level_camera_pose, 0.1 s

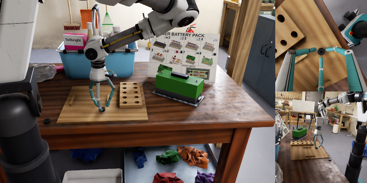R -169 558 887, 0 100 0, -88 0 -48, 39, tips 0 -26 199, 23 13 199, -22 13 199. Base. Camera 596, 0 47 88, 100 0 0
R458639472500600500412500452039t500500500i500500500m500500500 B500500500

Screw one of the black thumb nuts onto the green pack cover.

R458643472500600500412500452034t500504499i495497499m505497499
